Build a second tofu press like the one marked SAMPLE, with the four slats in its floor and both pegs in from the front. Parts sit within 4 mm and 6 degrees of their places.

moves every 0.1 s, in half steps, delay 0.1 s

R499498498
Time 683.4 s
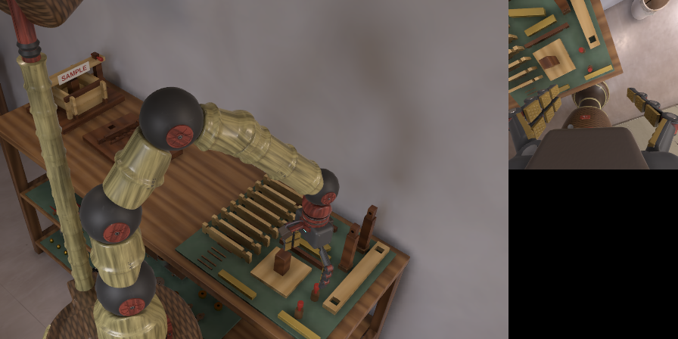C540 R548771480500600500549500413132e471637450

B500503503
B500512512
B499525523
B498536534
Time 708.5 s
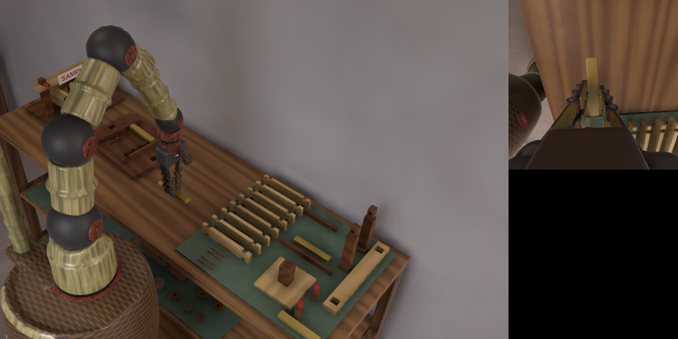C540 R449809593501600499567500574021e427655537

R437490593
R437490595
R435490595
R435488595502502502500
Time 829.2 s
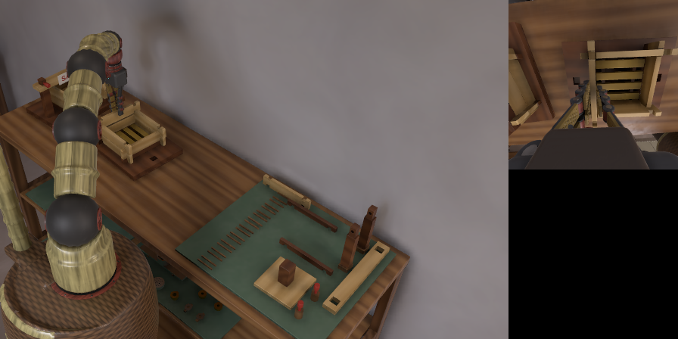C540 R390802685500600500572499431011e398698585

hold
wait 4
R501498496500500500512
hold
hold
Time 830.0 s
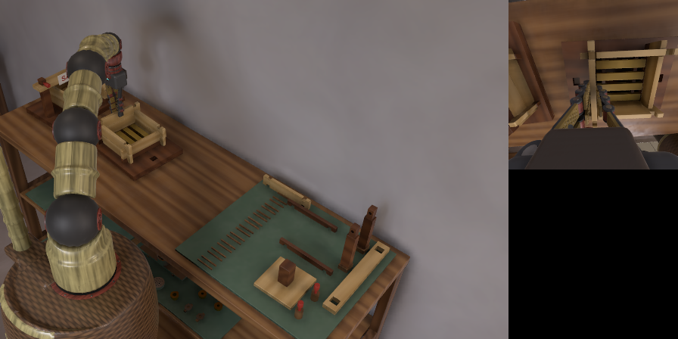C540 R390803685501600500572500431011e398698585

hold
hold
hold
hold
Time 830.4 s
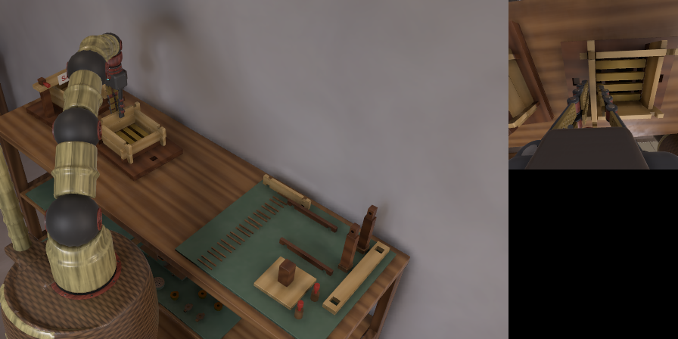C540 R390803684501600500572499431023e398698585

hold
R501478496
R503446496
R524426485500502500500
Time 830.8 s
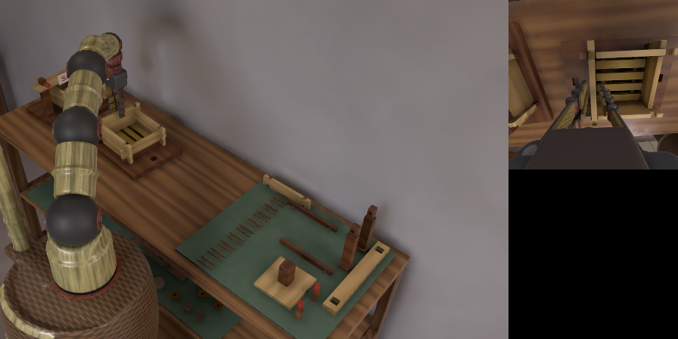C540 R390802684501600500572499431024e398698584

R556430467500508500500
R585452455500516500504
R599474451498524500500
R602496449498528500500
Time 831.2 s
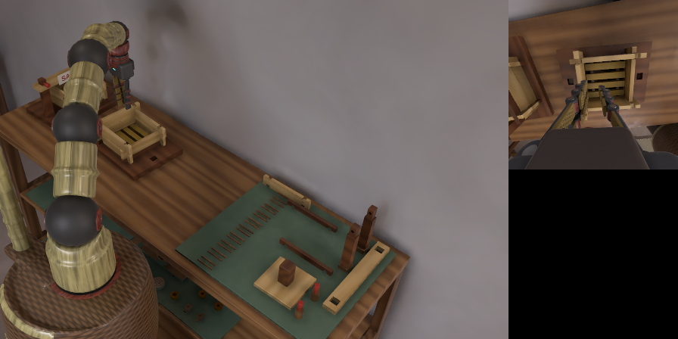C540 R400789679501600500568500426024e403685578

R600506449498530500500
R600508447500530500500
R602508447500530498500
R602508445500530498500
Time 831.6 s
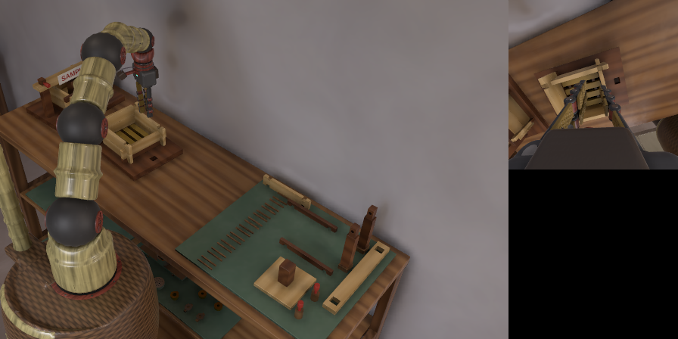C540 R422790669500600500550500414028e414678572

R602508447500530500500
R602508449500530500500
R602510447498530498500
R602510447500530498500
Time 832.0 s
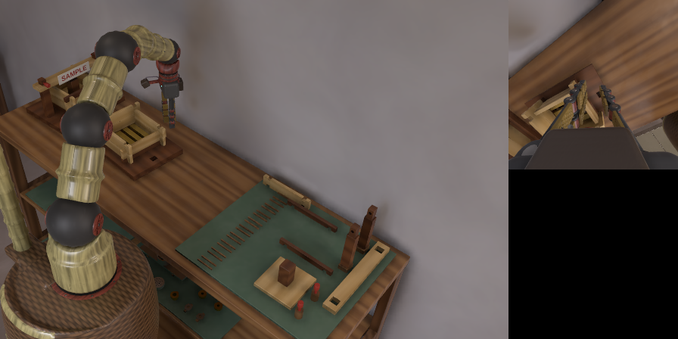C540 R444793658499600500530500404028e425674566

R602510447500528498500
R602508447500528500500
R602508447500530500500
R602508447500530498500
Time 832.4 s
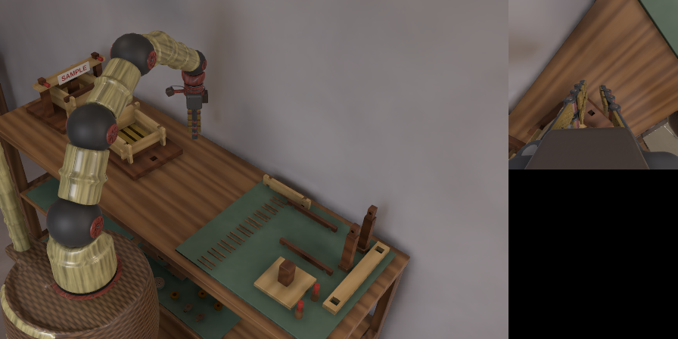C540 R466796647499600500508500400028e435672561

R602508449500530498500
R602510449500530498500
R602510447500530498500
R602510447500528500500
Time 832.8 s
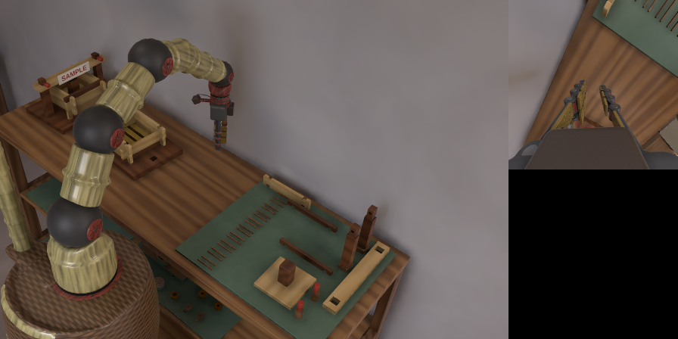C540 R489798636500600500485500401028e447673557

R602508447500528500500
R602510447500530498500
R600510447500530498500
R602508449500530498500
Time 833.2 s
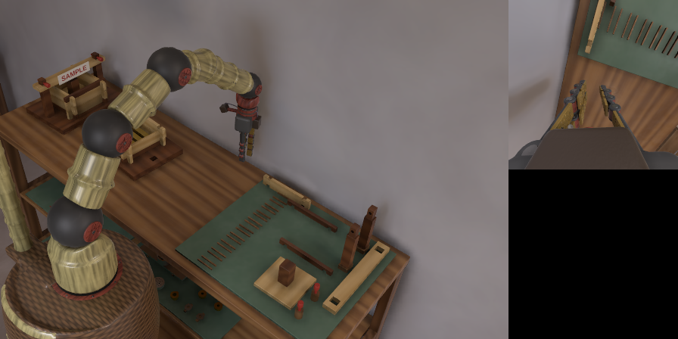C540 R511801625499600500464500407028e458676553

R602508449500530498500
R600514447500528498500
R596518447500528498500
R585520455500522498500
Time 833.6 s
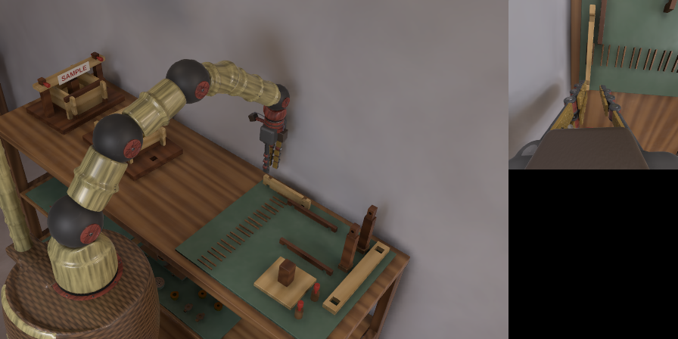C540 R533804614499600500444500417028e470682548

R564526468500512498500
R538522479
R513510490
hold
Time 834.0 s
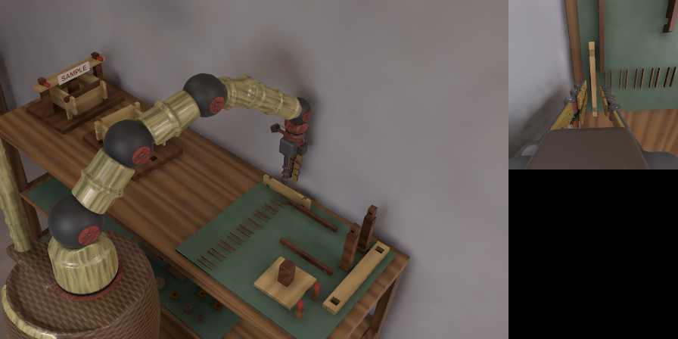C540 R548810607499600500436499424028e478689546

hold
hold
hold
R492522501
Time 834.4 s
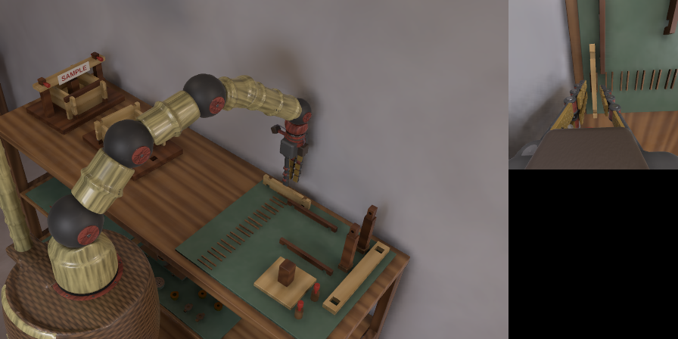C540 R548810607500600500436500423028e478689546

R488544504
R488550502
R496534501502500500500
R498516496
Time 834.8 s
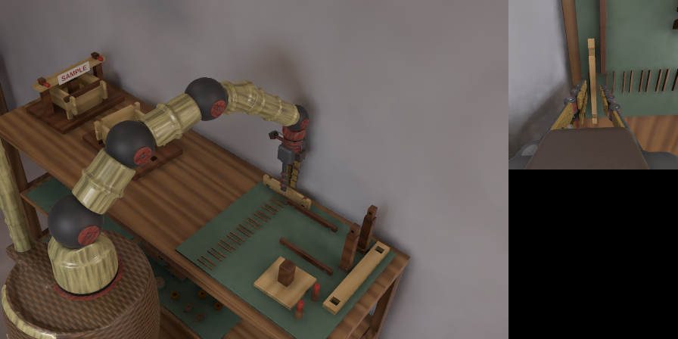C540 R546818608500600499436500423028e479693548

hold
hold
R498496498500500500479
hold
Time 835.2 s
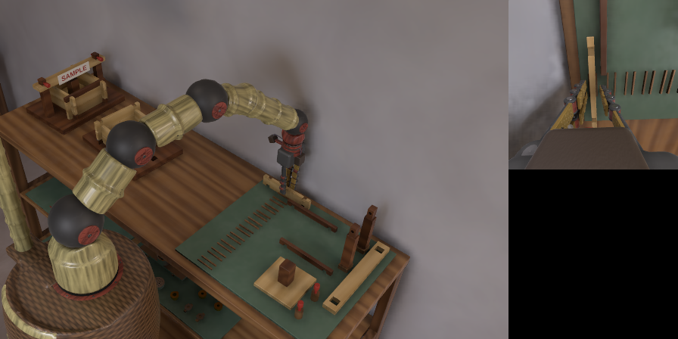C540 R546820608500600500436500423028e480694548

hold
hold
hold
hold
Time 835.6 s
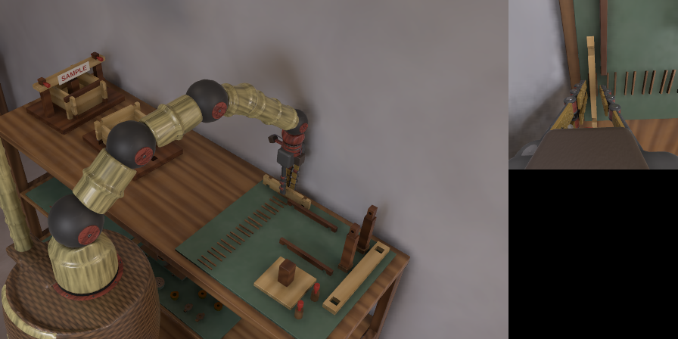C540 R546820608500600500436500423028e480694548

R500496498
hold
hold
hold
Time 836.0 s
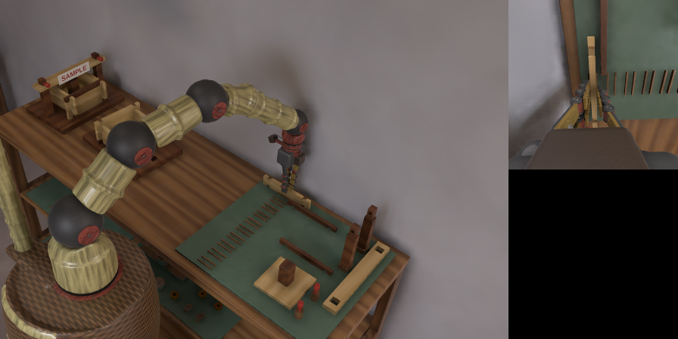C540 R546820608500600500436500423012e480694548

hold
hold
R492466501
R482436504500498500500
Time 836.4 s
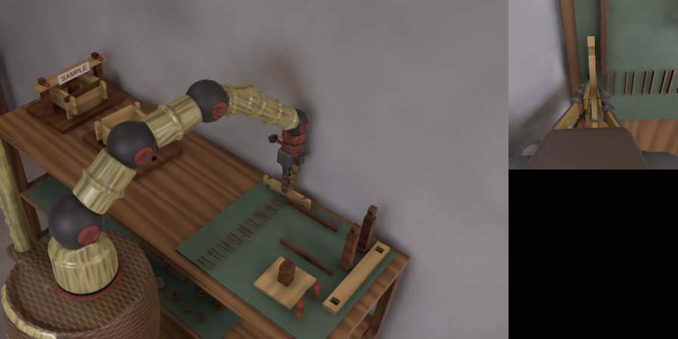C540 R546820608500600500436500423011e480694548

R452428516500488500500
R417446527500478500500
R398462537500470500500
R392472540498464502500
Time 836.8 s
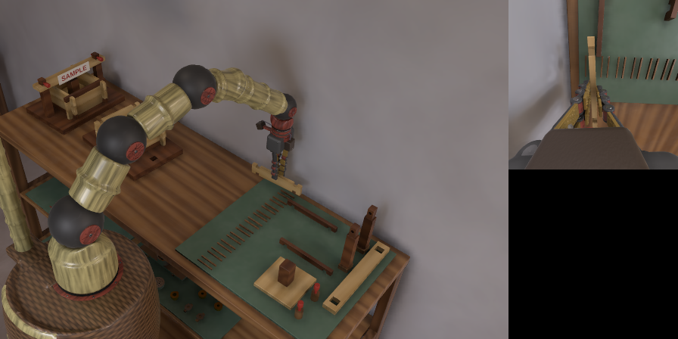C540 R534807612501600501445501417011e472683547

R392480540498462502500
R394482540500462502500
R394482538500462502500
R392482538500462502500
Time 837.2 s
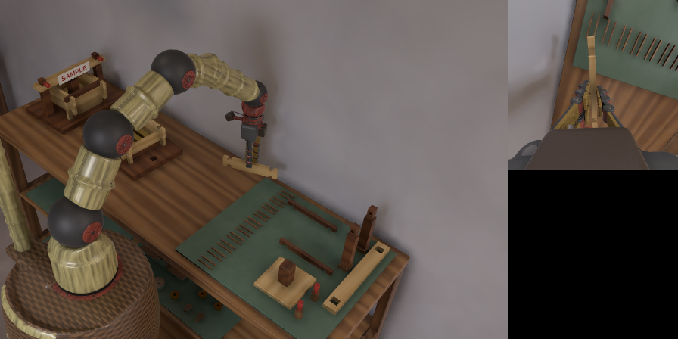C540 R511804621500600500470500405011e459676550

R392480538500462502500
R394482538500462502500
R396482537500462502500
R394482538500464502500
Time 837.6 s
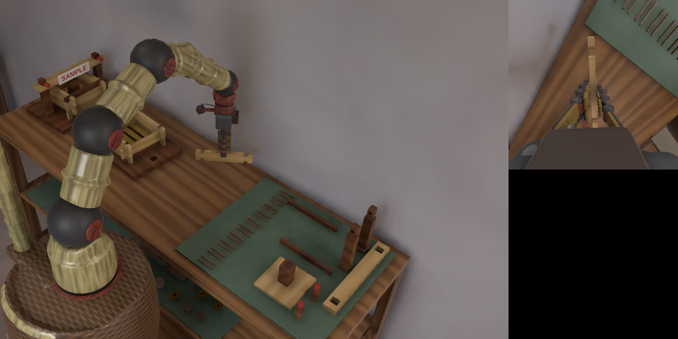C540 R488800630500600500499500400011e447671553

R394482538500464500500
R394482538500462500500
R394480538500462502500
R396480537500462502500
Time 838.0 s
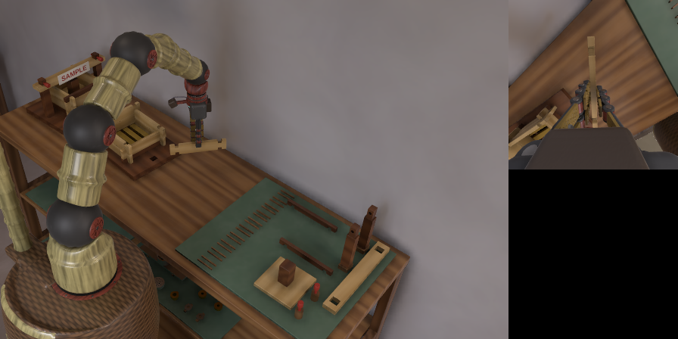C540 R464797639501600499526499404011e435668557

R396480535500462502500
R394482536500462502500
R394480538500464502500
R396482537500464502500
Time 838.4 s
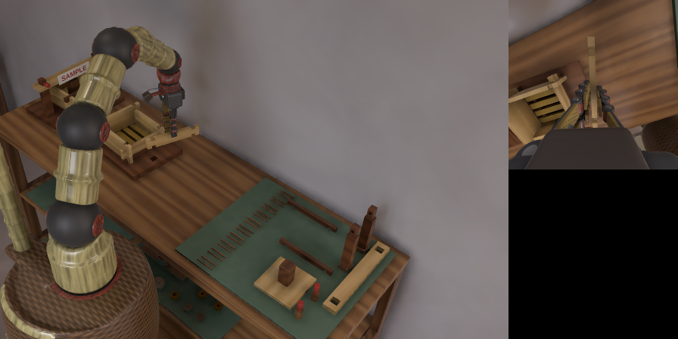C540 R442794647501600499552499415011e424668560

R398488537500464502500
R405496532502468500500
R426506524502480500500
R450512517
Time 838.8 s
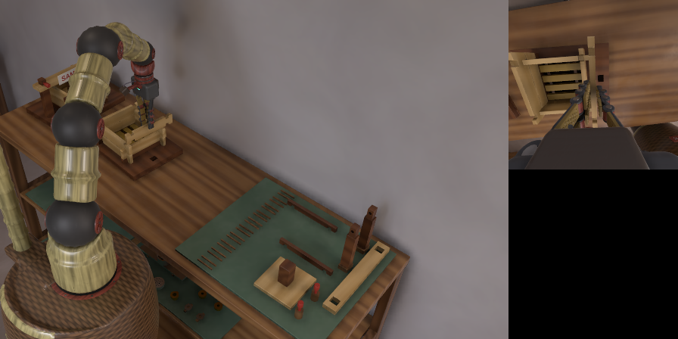C540 R420793655501600499572499430011e414670564

R476510505
hold
hold
hold
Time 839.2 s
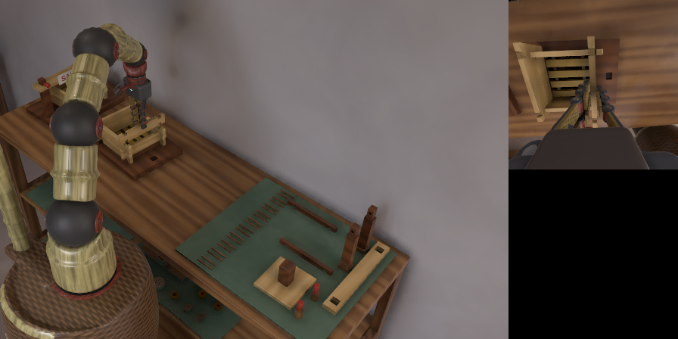C540 R416795657501600500572499431011e411672566

hold
R500496498
hold
hold
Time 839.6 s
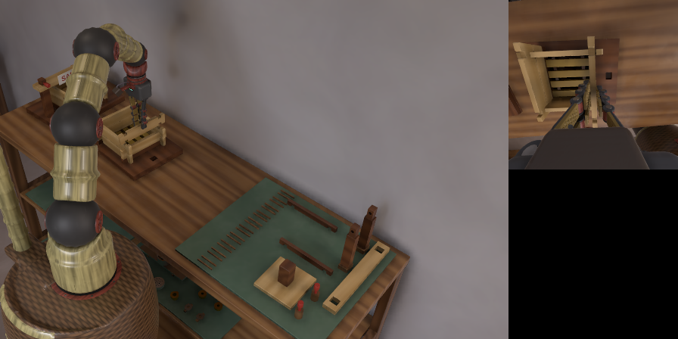C540 R416795657501600500572499431011e411672566

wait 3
R499500496
R499506496
R499510496
R502510498
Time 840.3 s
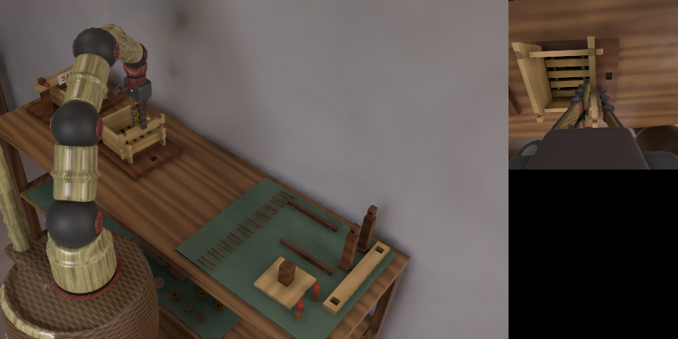C540 R416796657501600500572499431011e411672566

R502510498
R499512496
R499512496
R499510496
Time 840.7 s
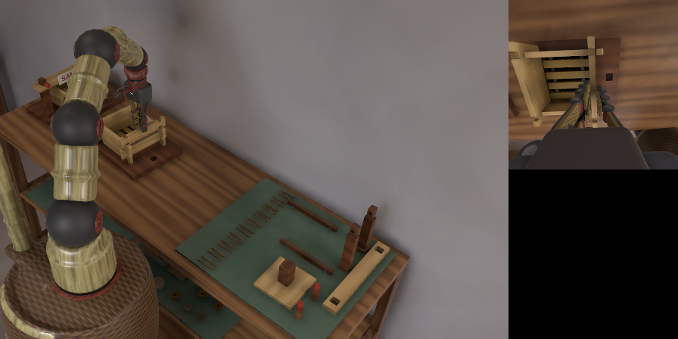C540 R416799657501600500572499431011e411674567

R499506496
R502504498
hold
hold
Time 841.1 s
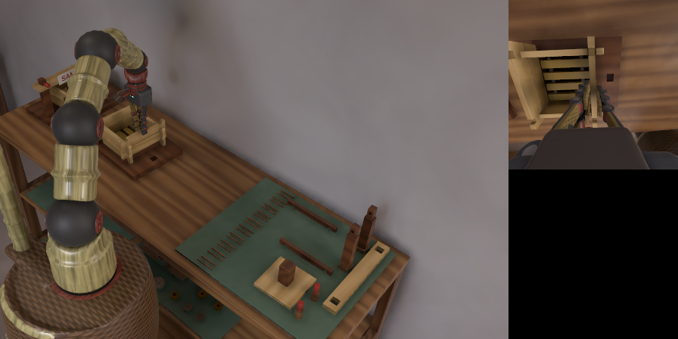C540 R416802657501600500572499431011e411675568

R499496496
hold
hold
hold
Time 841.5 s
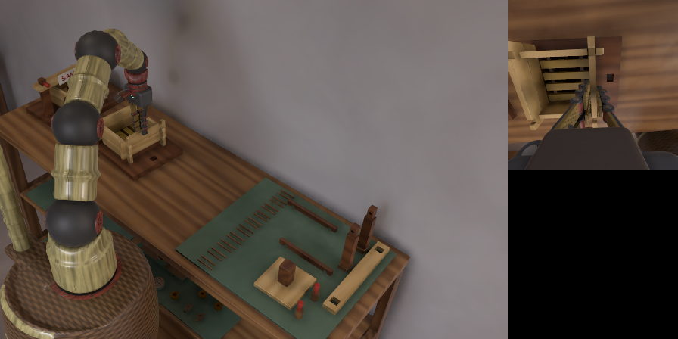C540 R416802657501600500572499431011e411675568

hold
R501496496
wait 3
R499496496500500500513
hold
hold
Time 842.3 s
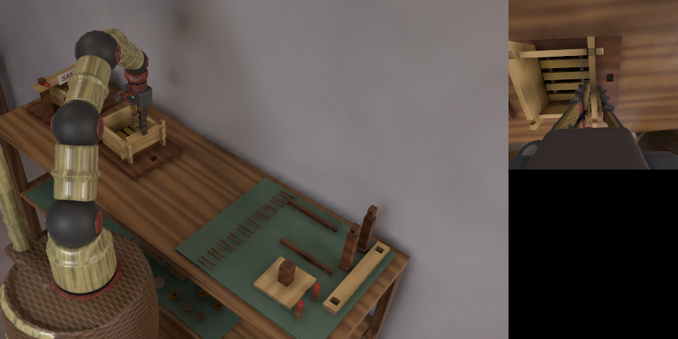C540 R416802657500600499572499431011e411675568

hold
hold
hold
R504480498
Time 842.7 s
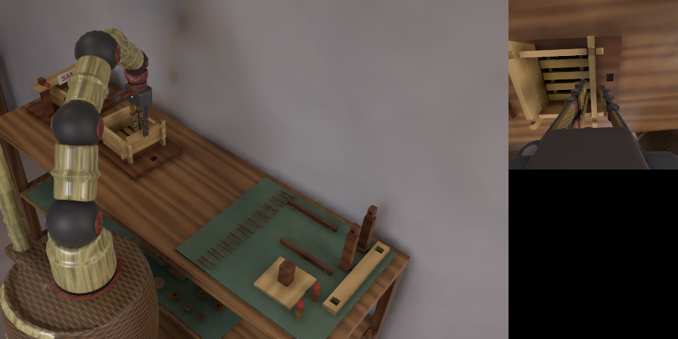C540 R416802657500600499572499431024e411675568

R507450495
R528440482500494500500
R562458464500484500500
R591484452500476500503
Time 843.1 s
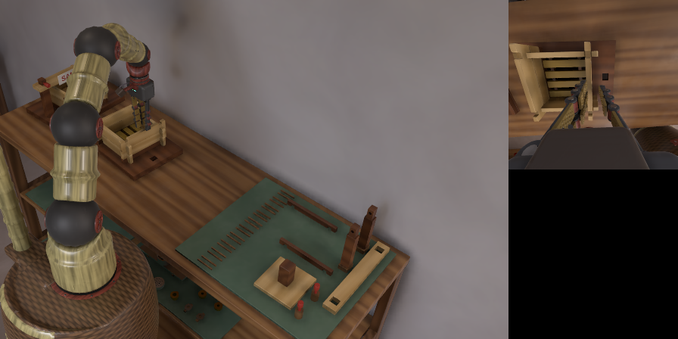C540 R420793654501600500574499433024e412670565

R600498449500472500500
R600506449500470500500
R598508449500468500500
R598508447498468498500
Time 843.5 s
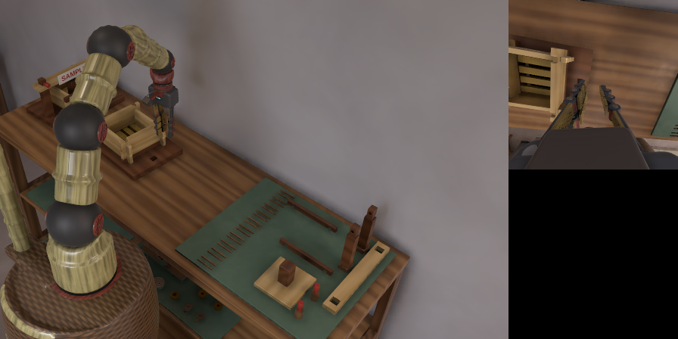C540 R442794644500600500587500450027e422666559

R598508447500468498500
R598508447500468498500
R600508447500468498500
R600506447500468498500
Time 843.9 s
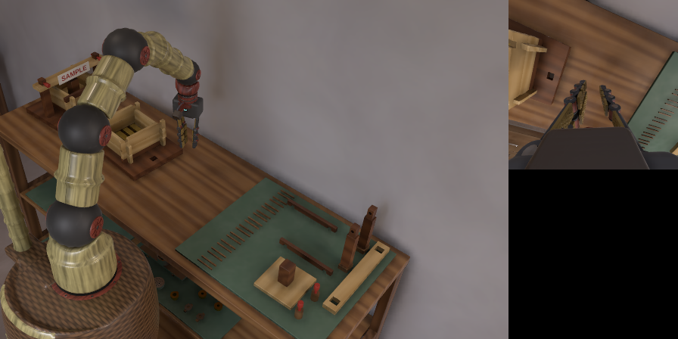C540 R463797633500600500596500473027e432665554

R600508447500468498500
R598508447500470498500
R598508447500470498500
R598508449500468498500
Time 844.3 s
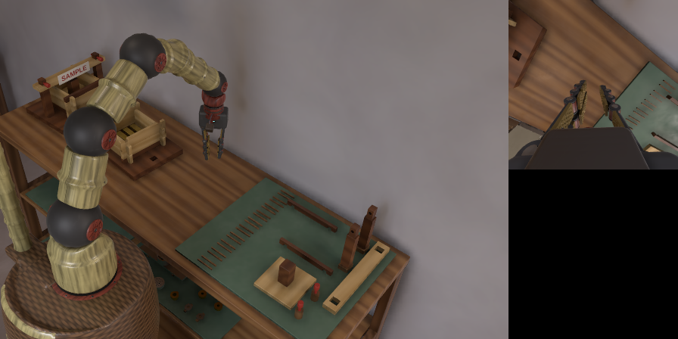C540 R484799622500600500600500496027e442665549

R598508447500468498500
R598508447500468498500
R600508447500468498500
R600506449500468498500
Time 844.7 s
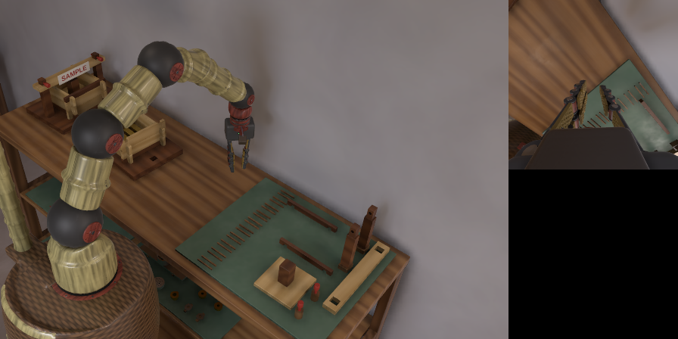C540 R506801612500600500598500520027e453668545

R598508447500470500500
R598508449500470498500
R598508447500468498500
R598506449500468498500
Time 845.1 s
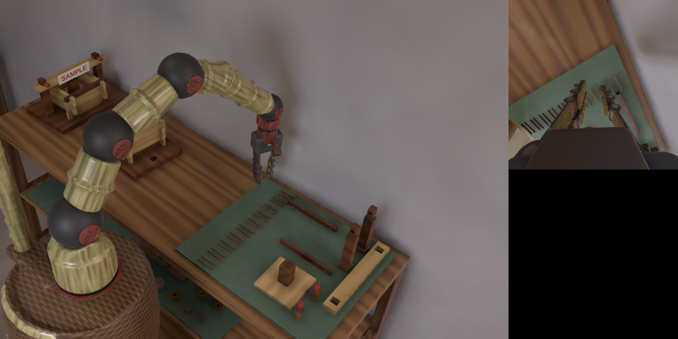C540 R527804601500600500591500542027e465672541

R598508449500468498500
R598510447500468498500
R598508447500470498500
R596508449500470498500
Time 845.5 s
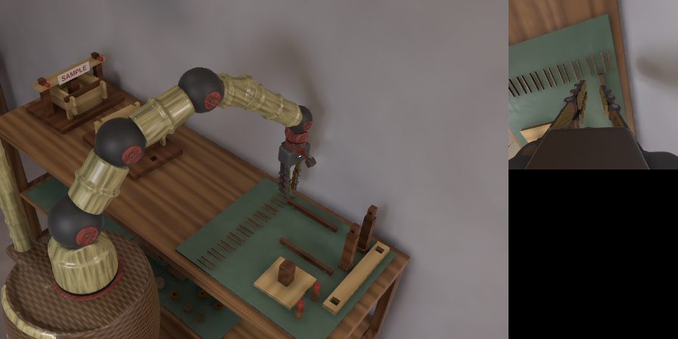C540 R549806590499600500578501563027e477679537

R595510452500470498500
R579518458500476498500
R555528471
R528528484
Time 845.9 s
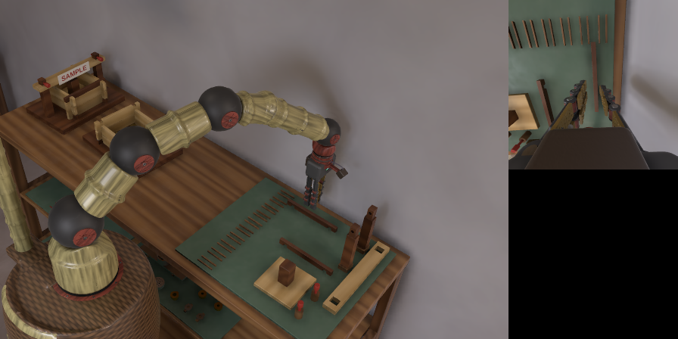C540 R568810581499600500564501576027e488689533

R509516495499500496500
R498502500
R494498501
hold
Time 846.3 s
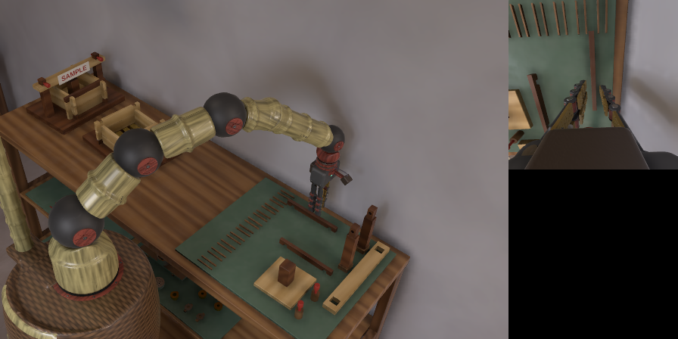C540 R570814579500600499564500577027e491693532

hold
hold
hold
R494496501
R494496503
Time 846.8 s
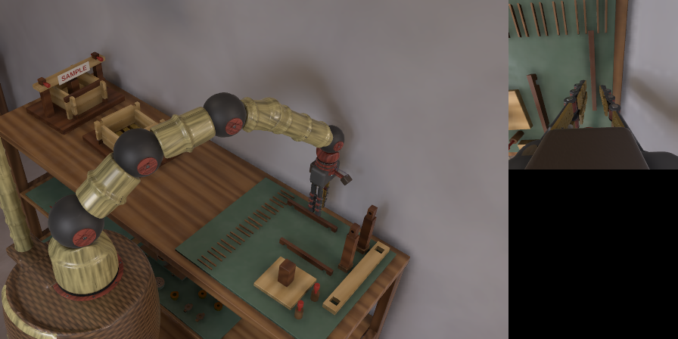C540 R570814579500600500564500577027e491693532

hold
hold
hold
R496522501502498500500
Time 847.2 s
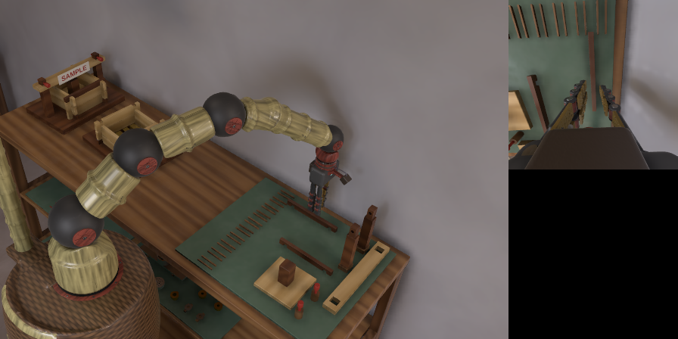C540 R570814580500600499564500577027e491693533

R495546505
R494552503500500502500
R498536502
R498516498
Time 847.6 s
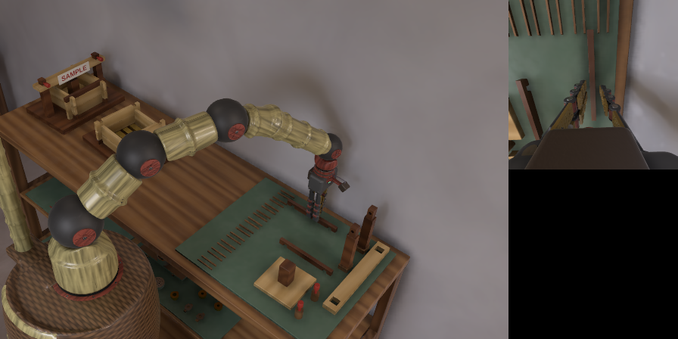C540 R570823581499600500564501577027e492698534

hold
R496494499
R496496501500500498479
R498498500
